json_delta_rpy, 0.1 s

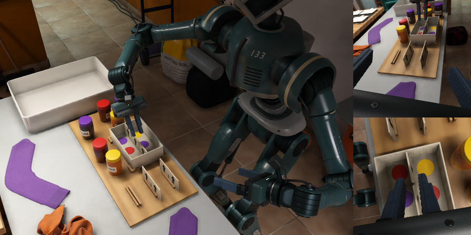R 479 -119 122, 0 50 -86, 100 0 0, 20. L 392 295 236, 32 -90 -29, -89 -18 -41, 110. Base. Camera 852 754 993, -40 -64 -65, -85 53 0

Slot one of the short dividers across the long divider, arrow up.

{"right": {"position": {"x": 4.2, "y": 21.1, "z": 0.0}}}
